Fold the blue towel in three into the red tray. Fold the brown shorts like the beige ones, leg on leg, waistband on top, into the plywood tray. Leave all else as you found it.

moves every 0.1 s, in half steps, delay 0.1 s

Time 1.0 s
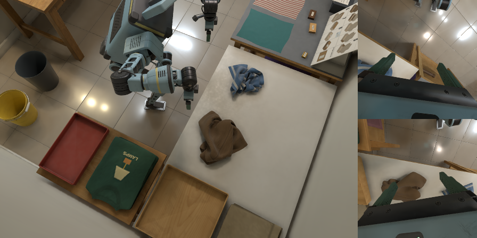C568 R491829412500600500507500600110e414782411 L523846530500600501506499600110e521802605

hold
R499498498500504500500
R498494496497510499500
R498490492496516497500
R498486487496524495500
R497484484493530495500
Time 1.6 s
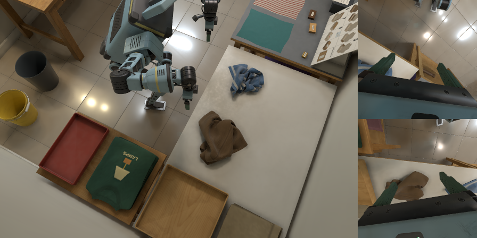C568 R491827410502600498519502598110e413780413 L523846530500600501506499600110e521802605

R496482482493532495500
R496480482493534495500
R496480482493534495500
R494482483493534495500
R494482483493534495500
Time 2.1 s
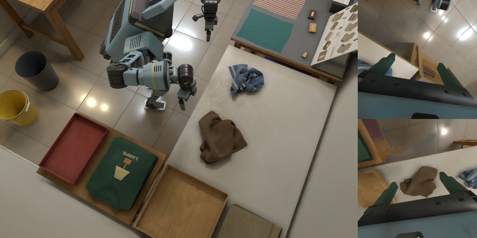C568 R490821405505599490550506587110e410775418 L523846530500600501506499600110e521802605

R496480482493534495500
R496480482493534495500
R494482483493534495500e495496504
R494480483493534495500e496500502
R496480482493532495500e499498503
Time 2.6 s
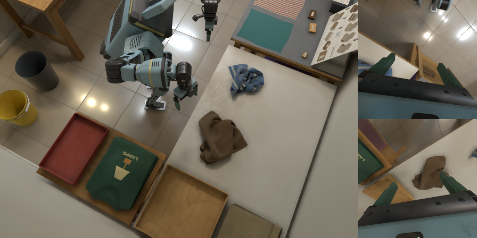C568 R488816401506598481576508565110e409772421 L523846530500600501506499600110e521802605

R496482482493534495500e499502498
R494482483493534495500
R493480481493534495500
R494480483491534495500e503492507
R494480483491534495500e505504496
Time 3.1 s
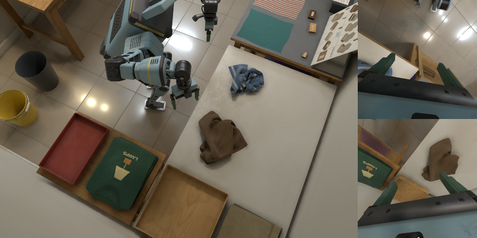C568 R486811396503596473593507536110e410770422 L523846530500600501506499600110e521802605

R494482483493534495500e504500498
R493482481493534495500
R492480484493532495500e506488508
R492480484493532495500e506498499
R494482483493532495500e508500498
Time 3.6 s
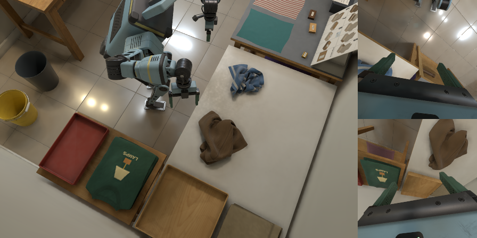C568 R484805391498594466600504505110e411769422 L523846530500600501506499600110e521802605

R495484485493530495500
R497486488494526496500
R496488491496518497500
R497494495499510498500
R499498498499504498500
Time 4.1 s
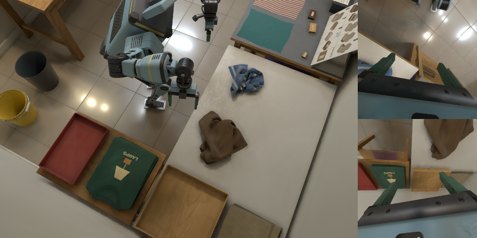C568 R483802388494593463599500484110e413767424 L523846530500600501506499600110e521802605

hold
hold
hold
B503499497
B512495489
B523490477
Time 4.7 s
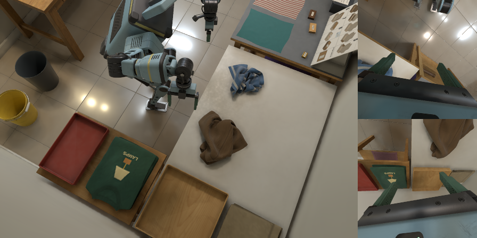C568 R482801387494593463598499482110e413767423 L524845528500600501508499600110e524802603

B534484466
B543480458
B549477452
B554474447
B556472444
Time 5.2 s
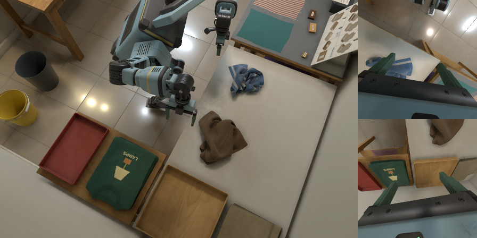C568 R478802364488593465594499466110e415767412 L543846496500600501524499597110e554802570

B556473444
B553474446
B548477451
B541481459
B533485468
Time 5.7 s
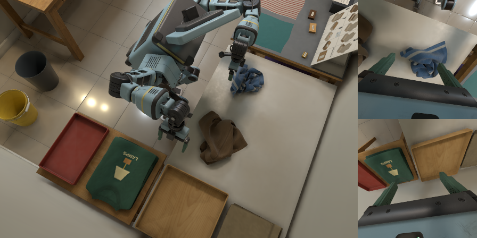C568 R468802338481593468586500448110e416767397 L558846455500600501543499590110e583802526

B522490478
B511495489
hold
hold
hold
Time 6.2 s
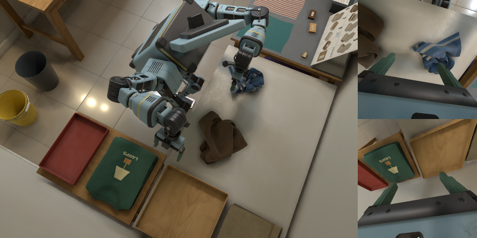C568 R465802333480593469583499445110e415767394 L559846446500600501546499589110e588802516

hold
hold
hold
hold
L499500507500494500500
L500500513500488500496
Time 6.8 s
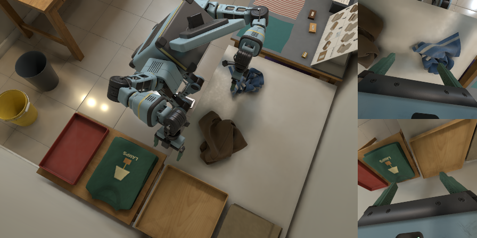C568 R465802333480593469583500445110e415767394 L559846446500600501546499589110e588802516

L500500522500480500500
L499502530500472500496
L499504534500468500500
L499504534500466500497
L499504534500466500500
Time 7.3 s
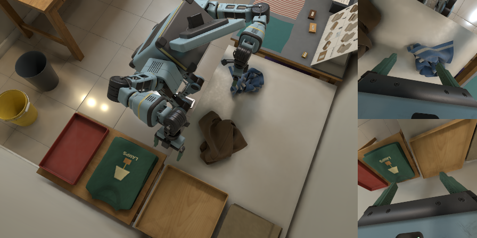C568 R465802333480593469583500445110e415767394 L559846453500600501523499597099e591801523

L499504534500466500497
L499506534500466500500
L499508534501466502496
L500508531501468502500e506494530
L500508531500466500497e504490531
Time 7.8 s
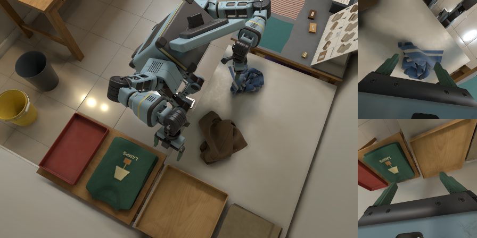C568 R465802333480593469583500445110e415767394 L559848463500600501490499600092e593800532

L499510530500466500500e504492531
L498510528500466500497e504496527
L500510529500466500500
L500510527500466500496
L500512527500466500500
